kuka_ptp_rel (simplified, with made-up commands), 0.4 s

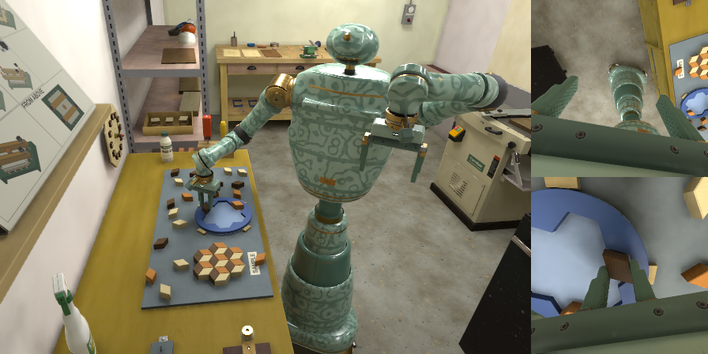R joints -17 36 16 110 79 -119 38, 266 -455 59, 0 0 -100, 2 -100 0, 29. L joints 129 32 -109 80 161 -120 86, 481 200 502, 0 0 -100, 0 -100 0, 110. Torso joints 481. Base. Camera 1299 205 935, -80 -31 -52, -39 92 4

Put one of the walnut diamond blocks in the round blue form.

R: PTP_REL {A1 0.34, A2 -0.30, A3 -0.11, A4 -1.24, A5 -0.86, A6 0.96, A7 -0.88}
R: GRIP(21.2)
